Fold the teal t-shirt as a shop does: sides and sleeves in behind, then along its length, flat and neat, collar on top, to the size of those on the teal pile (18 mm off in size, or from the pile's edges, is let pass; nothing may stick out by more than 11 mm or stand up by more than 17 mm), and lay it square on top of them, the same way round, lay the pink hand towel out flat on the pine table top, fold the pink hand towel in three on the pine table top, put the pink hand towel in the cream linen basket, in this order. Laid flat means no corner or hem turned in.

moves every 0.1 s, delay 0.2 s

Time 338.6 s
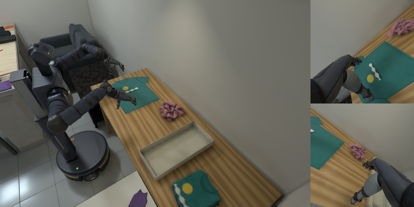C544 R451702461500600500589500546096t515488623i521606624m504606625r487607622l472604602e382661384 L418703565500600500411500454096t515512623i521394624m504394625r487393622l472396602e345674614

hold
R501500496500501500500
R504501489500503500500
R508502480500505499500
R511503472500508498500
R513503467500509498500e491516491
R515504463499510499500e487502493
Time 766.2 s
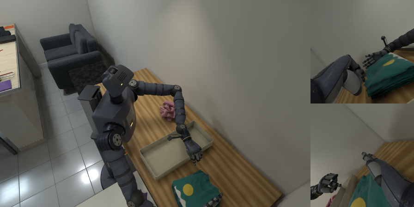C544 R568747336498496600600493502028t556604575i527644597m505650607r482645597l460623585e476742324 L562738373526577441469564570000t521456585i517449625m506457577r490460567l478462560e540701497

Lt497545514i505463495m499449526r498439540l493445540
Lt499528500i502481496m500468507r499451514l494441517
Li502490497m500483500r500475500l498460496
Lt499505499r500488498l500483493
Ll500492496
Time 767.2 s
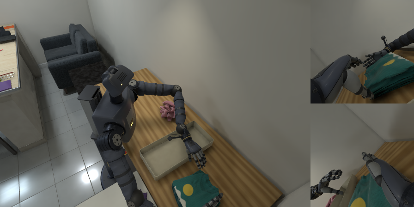C544 R568747336498496600600492502028t556604575i527644597m505650607r482645597l460623585e476742324 L562738373526577441469564570090t515507624i521403626m504401626r488401621l472404607e540701497

L504504496t500489500i500511500m500512500r500512500l500515501
L504504497t500489500i500511500m500512500r500512500l500509501
L504504497t500490500i500509500m500511500r500510500l500504500
L504504496t500492500m500505500r500505500l500502500
L504505496t500498500m500504500r500503500
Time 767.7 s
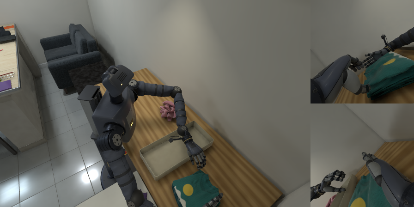C544 R568747336498496600600493502028t556604575i527644597m505650607r482645597l460623585e476742324 L564740371526577441469564570053t515488625i521421626m504419626r488419622l473420609e540703495

L503505496t500501500m500501500
L503505497t500496499i500503499m500503499
L503506497t500498500i500500499m500501500
L503506497
L502505497m500499500
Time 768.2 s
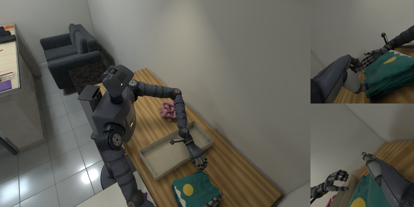C544 R568747336498496600600493502028t556604575i527644597m505650607r482645597l460623585e476742324 L566743369526577441469564570041t515482624i521426625m504425625r488424622l473422609e540705493

L501505497i500500501
L501506497
L501506498
L501507498
L501507498
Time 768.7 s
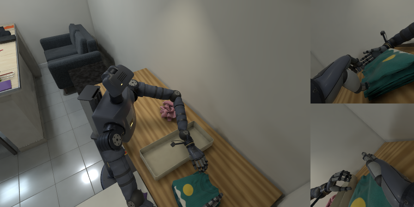C544 R568747336498496600600492502028t556604575i527644597m505650607r482645597l460623585e476742324 L567747367526577441469564570042t515482625i521425626m504425625r488424622l473422609e539708490

L500507498
L500507498
L501507497
L501506497
L501505496
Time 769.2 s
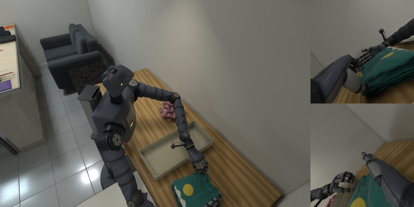C544 R568747336498496600600492502028t556604575i527644597m505650607r482645597l460623585e476742324 L568751366526577441469564570042t515482625i521425626m504425625r488424622l473422609e538712489

L502505496
L502503495
L502501494
L502500494
L503500494
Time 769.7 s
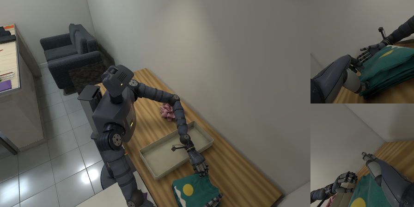C544 R568747336498496600600493502028t556604575i527644597m505650607r482645597l460623585e476742324 L569753363526577441469564570042t515482625i521425626m504425625r488424622l473422609e537715486

L503500494
L502499494
L502500494
L502500495
L501500496
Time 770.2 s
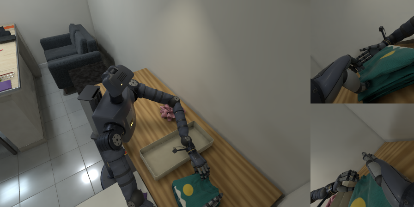C544 R568747336498496600600493502028t556604575i527644597m505650607r482645597l460623585e476742324 L570753360526577441469564570042t515482625i521425626m504425625r488424622l473422609e537715482

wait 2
Lt500499499
Lt500494499i500506499m500505500r500505500l500505500
L500499500t500495500i500506500
L500498500i500506500m500505500r500505500l500505500
L500497500t500497500i500505500m500505500r500505500l500505500
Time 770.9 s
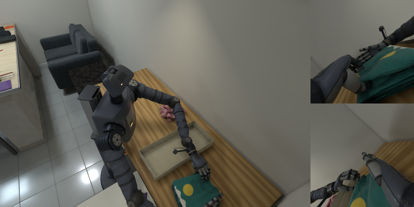C544 R568747336498496600600493502028t556604575i527644597m505650607r482645597l460623585e476742324 L571753358526577441469564570036t515479624i521428625m504427625r488426622l473425609e537715480

L500497500t500496500i500506500m500505500r500505500l500505500
L500498500t500496500i500506500m500505500r500505500l500505500
L500498500t500496500i500505500m500505500r500505500l500505500
L500497500t500496500i500506500m500505500r500505500l500505500
Lt499495500i500506500m500505500r500505500l500505500
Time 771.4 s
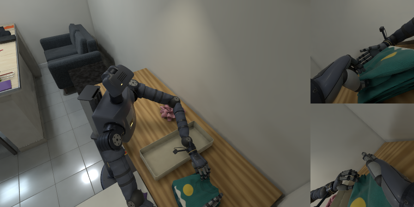C544 R568747336498496600600492502028t556604575i527644597m505650607r482645597l460623585e476742324 L571752358526577441469564570024t515474624i521436626m504434625r488433622l472432609e537714480

L500499501t499495500i500506500m500505500r500505500l500505500
Lt500495500i500506500m500505500r500505500l500505500
Lt500495500i500506500m500505500r500505500l500505500
Lt500495500i500507499m500505500r500505500l500505500
L500499501t500494500i500507498m500505500r500505500l500505500
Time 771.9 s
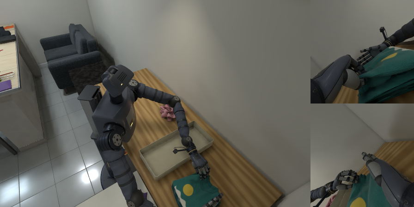C544 R568747336498496600600492502028t556604575i527644597m505650607r482645597l460623585e476742324 L571751358526577441469564570010t515468624i521445626m504442625r488441622l472440609e537713481

Lt500493499m500505499r500505500l500506500
L499500501t500497499m500506499r500505500l501506500
L499500501i500502499m500506499r500506500l501505500
Lm500506500
L500500501t501479493i499509496m501504497
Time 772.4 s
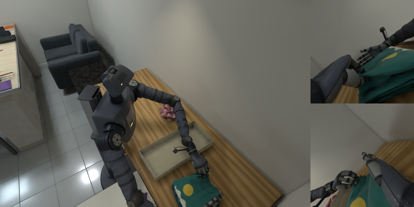C544 R568747336498496600600492502028t556604575i527644597m505650607r482645597l460623585e476742324 L571751359526577441469564570004t515467626i521449626m504447626r488449622l472448610e537713481

L499500501t503465486i498517493m501506495
L499500501t505456478i497522489m501509493
hold
Li497524488m501512494
hold
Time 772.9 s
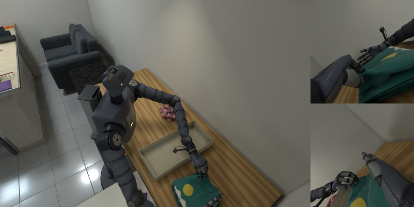C544 R568747336498496600600492502028t556604575i527644597m505650607r482645597l460623585e476742324 L570751359526577441469564570001t516464625i521448626m504448626r488453622l473451609e537713482

hold
Lt505459478
L499499501499500499500
L499499502497500499500
L499499502495500498500
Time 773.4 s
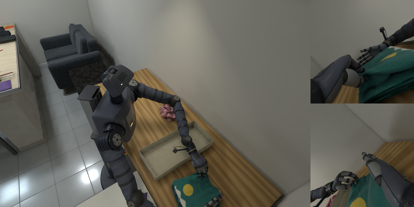C544 R568747336498496600600492502028t556604575i527644597m505650607r482645597l460623585e476742324 L570751359526577441469564570000t515464625i521448626m501449626r488453622l473451609e537713482

L499498503494500497500
L498498504494500497500i497525488
L499499504493500497500
L498499503493500497500
L499499503494500498500
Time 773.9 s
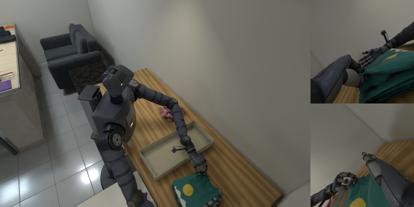C544 R568747336498496600600493502028t556604575i527644597m505650607r482645597l460623585e476742324 L570750360529570435472571565000t515463625i521448626m501449626r488453622l473451609e533724485

L499498503495500498500
L499499502496500498500
hold
hold
hold
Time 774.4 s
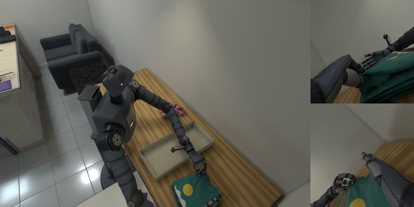C544 R568747336498496600600492502028t556604575i527644597m505650607r482645597l460623585e476742324 L569749361532562428475579557000t515464625i521448626m501449626r488453622l473451609e525737486

hold
L500499499t505463481i498521490m503509495r500498500l499498500
L501498498t502480491i499507496m503500497r500492500l498492501
L501497498t500502498i500490500m501489500r500483500l499483500
L501496498t500511500i500485500m501488500r500482500l500479500
L501496498t500513500i500484499m501487500l501487499
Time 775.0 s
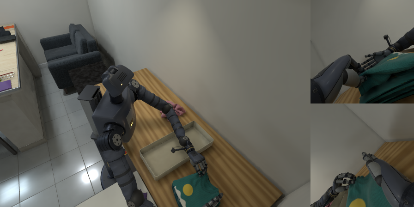C544 R568747336498496600600492502028t556604575i527644597m505650607r482645597l460623585e476742324 L569749361532561428476579556002t515463624i521446626m503446625r488448622l471446610e525736485

L501497498i500491499m501492500
L501498498t500503500i500498499m501497500
L501498498i500502500
L501497498
L501497498
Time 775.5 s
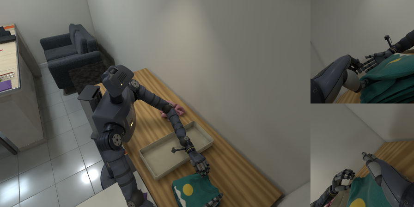C544 R568747336498496600600493502028t556604575i527644597m505650607r482645597l460623585e476742324 L570747359532562428476579556028t515475624i521431625m504432625r488432622l472430609e526735484

L500498499
L500499499
L500499500
hold
hold
hold
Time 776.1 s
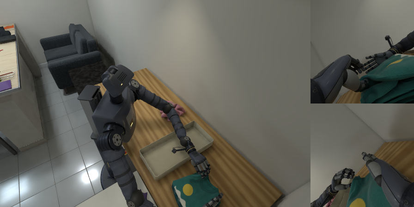C544 R568747336498496600600493502028t556604575i527644597m505650607r482645597l460623585e476742324 L571746359532562428476579556027t515474624i521433625m504432625r488432622l472430609e527734483

hold
L500501500t500496500i500504500m500505500r500506499l501505500
L500502499
L500503499t500496500i500505500m500505500r500506500l500505500
L500503499t500496500i500505500m500505500r500505500l500505500
L500502500i500505500m500505500r500505500l500505500
L500502500t500496500i500505500m500505500r500505500l500505500
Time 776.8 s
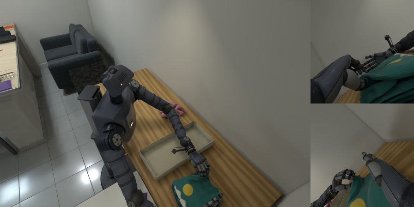C544 R568747336498496600600492502028t556604575i527644597m505650607r482645597l460623585e476742324 L571747358532562428475579556017t515470624i521438625m504438625r488439622l472436609e526735483

L500503500t500496500i500505500m500505500r500505500l500505500
L500503499t500496500i500505500m500505500r500505500l500505500
L500503500t499496500i500505500m500506500r500505500l500505500
L500502501t499496500i500506500m500506500r500505500l500505500
L500501502t500495500i500506499m500506499r500505500l500505500
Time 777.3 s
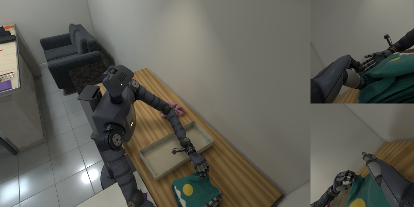C544 R568747336498496600600493502028t556604575i527644597m505650607r482645597l460623585e476742324 L571749358532561428476579556004t516465624i521445626m504446626r487447622l472444609e525736482

Lt500494500i500507498m500506499r500504500l501505500
Lt500495499i500504499m500502499
Lt501480493i499511496m500507497
Lt503466485i498520492m501511494
Lt505457477i497525488m501514492
